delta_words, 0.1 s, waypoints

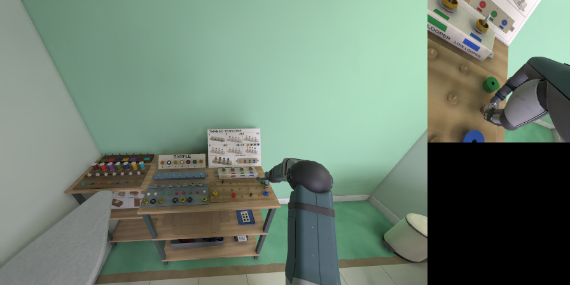R 340 725 647, 0 100 0, 26 0 96, 2, tips 15 33 124, 16 57 126, 6 43 71. Camera 764, 0 52 85, 100 0 0

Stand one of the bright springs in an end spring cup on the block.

R left 8 up 29 away 16 tipaway 0 close 2t501505499i501494498m500500496
